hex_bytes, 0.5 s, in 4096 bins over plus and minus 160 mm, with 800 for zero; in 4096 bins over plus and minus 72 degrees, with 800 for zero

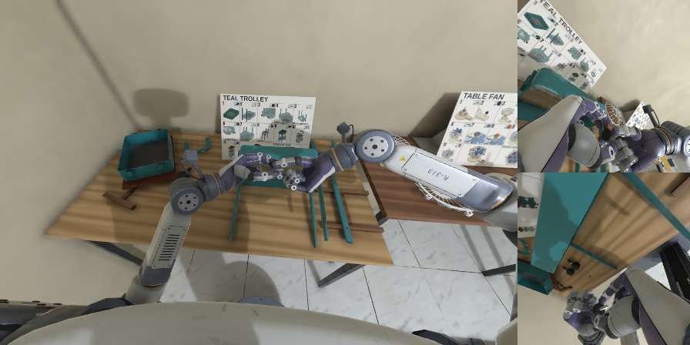R 50 349 310, -100 0 8, -1 100 -9, 9, tips 15 28 124, 16 60 125, 7 44 68, -10 41 60, -22 40 55. L 32 346 311, 100 3 -8, -8 -14 -99, 34, tips 15 -23 124, 23 -71 125, 6 -71 125, -10 -40 66, -22 -39 60. Base. Head 5 49. Camera 617, 0 76 65, 100 0 0

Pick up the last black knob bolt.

800800800800800800FFF800800800800800800800800800800800800800800800800800800800800800CFD8007978008018627FE7F6873802800800800800800800800800800800800
